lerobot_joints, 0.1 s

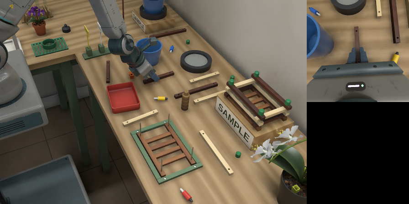R joints -8 43 -19 123 -34 -24 -146, 593 -58 17, 57 -1 -82, 0 -100 1, 13. Torso joints 539. Base. Camera 129 -933 828, 34 64 -69, 89 -46 1
{"j1.pos": -8.2, "j2.pos": 43.4, "j3.pos": -18.9, "j4.pos": 123.0, "j5.pos": -34.4, "j6.pos": -24.3, "j7.pos": -145.5, "grip.pos": 12, "t1.pos": 538.8, "forward.pos": 0.0, "left.pos": 0.0, "turn_left.pos": 0.0}

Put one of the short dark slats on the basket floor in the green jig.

{"j1.pos": -7.8, "j2.pos": 42.3, "j3.pos": -18.6, "j4.pos": 123.3, "j5.pos": -35.2, "j6.pos": -23.6, "j7.pos": -145.2, "grip.pos": 0, "t1.pos": 538.9, "forward.pos": -0.1, "left.pos": 0.0, "turn_left.pos": 0.0}
